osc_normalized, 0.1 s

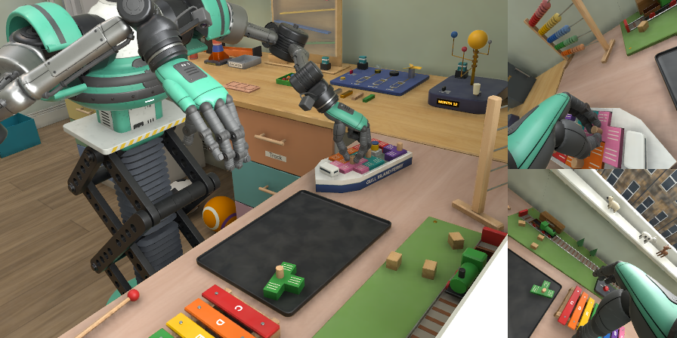R 525 -208 290, 0 0 -100, 100 0 0, 96, tips 15 -12 123, 21 106 124, 4 106 125, -13 107 122, -28 104 102. L 473 277 61, 3 2 -100, -90 -42 -3, 6, tips 15 -35 123, 24 -57 125, 6 -55 125, -10 -43 56, -22 -42 51. Base. Camera 1032 -653 591, -62 64 -46, 75 66 -8

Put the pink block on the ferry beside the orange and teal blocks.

[0.000, 0.000, 0.000, 0.000, 0.000, 0.000, -1.00, 0.000, 0.000, 0.000, 0.000, 0.000, 0.000, 0.000, 0.000, 0.000, 0.000, 0.000, 0.000, 0.000, 0.000, 0.000, -0.002, -0.001, -0.002, 0.000, 0.000, 0.000, 1.00, 0.000, 0.000, 0.000, 0.000, 0.000, 0.000, 0.000, 0.000, 0.000, 0.000, 0.000, 0.000, 0.000, 0.000, 0.000, 0.000, 0.000, 0.000]
